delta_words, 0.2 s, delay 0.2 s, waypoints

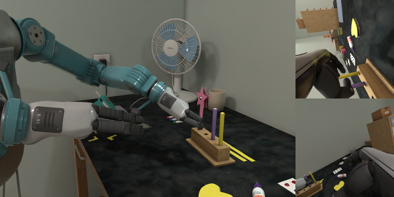R -68 174 433, 47 42 77, 88 -15 -46, 96, tips 15 -12 123, 21 106 124, 4 106 125. L 147 296 717, 76 60 25, -35 6 94, 7, tips 17 -31 106, 18 -64 108, 6 -43 74. Camera 402, 0 29 96, 100 0 0

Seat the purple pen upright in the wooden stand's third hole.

R right 0 tipaway 0 L left 29 up 29 near 9 tipaway 0 open 1t500500500i500500500m500500500
